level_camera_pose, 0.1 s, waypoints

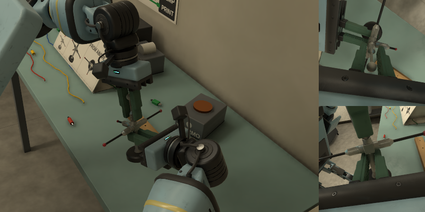R -12 551 657, -68 28 68, 71 -1 71, 12. L -23 497 668, 19 96 -18, -75 26 60, 21. Base. Camera 779, 4 58 82, 100 -8 0
R497638414432528568571499571012 L494624417519596482425526560021 B500500500

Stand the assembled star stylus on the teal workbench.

R497637414432528568571499571000 L494624417519597482403521513021 B499500500
